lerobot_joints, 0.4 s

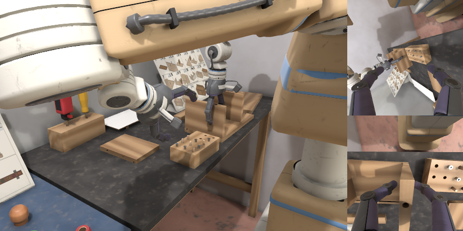R joints 94 19 -115 101 -66 -2 83, 367 -173 79, 1 0 -100, 4 100 0, 34, tips 0 -25 146, 0 25 146. L joints 74 62 -94 119 -30 19 37, 320 127 192, -1 -85 -53, 33 49 -80, 98, tips 0 58 146, 0 -56 146. Torso joints 530. Base. Camera -11 644 430, 52 -77 -36, -83 -56 0
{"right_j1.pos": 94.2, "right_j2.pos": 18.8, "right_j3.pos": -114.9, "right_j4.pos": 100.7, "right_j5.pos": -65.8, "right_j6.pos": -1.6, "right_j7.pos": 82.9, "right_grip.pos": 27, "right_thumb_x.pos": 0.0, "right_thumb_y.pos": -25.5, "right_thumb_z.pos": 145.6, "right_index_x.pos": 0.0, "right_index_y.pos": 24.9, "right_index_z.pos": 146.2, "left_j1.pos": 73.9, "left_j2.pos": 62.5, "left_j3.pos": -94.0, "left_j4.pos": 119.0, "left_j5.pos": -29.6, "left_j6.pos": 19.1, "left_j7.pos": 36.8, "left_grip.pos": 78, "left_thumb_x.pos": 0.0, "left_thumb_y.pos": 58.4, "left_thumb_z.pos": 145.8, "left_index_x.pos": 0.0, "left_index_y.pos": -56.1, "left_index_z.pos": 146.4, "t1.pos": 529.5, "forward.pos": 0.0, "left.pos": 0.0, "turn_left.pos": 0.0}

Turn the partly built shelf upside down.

{"right_j1.pos": 106.1, "right_j2.pos": 19.9, "right_j3.pos": -111.1, "right_j4.pos": 106.1, "right_j5.pos": -70.9, "right_j6.pos": 9.2, "right_j7.pos": 81.8, "right_grip.pos": 27, "right_thumb_x.pos": 0.0, "right_thumb_y.pos": -26.2, "right_thumb_z.pos": 145.5, "right_index_x.pos": 0.0, "right_index_y.pos": 24.8, "right_index_z.pos": 146.1, "left_j1.pos": 86.4, "left_j2.pos": 54.0, "left_j3.pos": -98.0, "left_j4.pos": 117.6, "left_j5.pos": -38.3, "left_j6.pos": 12.1, "left_j7.pos": 13.3, "left_grip.pos": 56, "left_thumb_x.pos": 0.0, "left_thumb_y.pos": 47.9, "left_thumb_z.pos": 145.9, "left_index_x.pos": 0.0, "left_index_y.pos": -37.0, "left_index_z.pos": 146.4, "t1.pos": 526.8, "forward.pos": -0.1, "left.pos": 0.0, "turn_left.pos": 0.0}
